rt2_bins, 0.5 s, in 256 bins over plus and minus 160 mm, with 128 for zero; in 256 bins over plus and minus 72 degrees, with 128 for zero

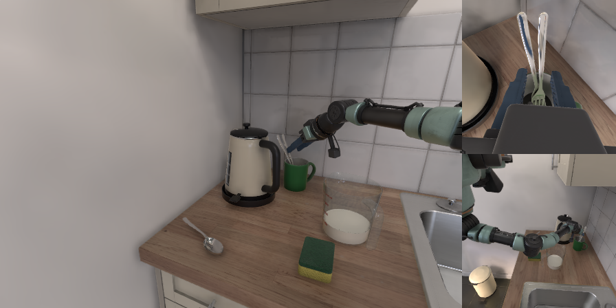R 747 192 1053, 62 46 -64, 59 -80 0, 30. Camera -101 208 1318, 92 23 -32, 24 -97 -1

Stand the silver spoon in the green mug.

0 45 112 125 113 145 134 160
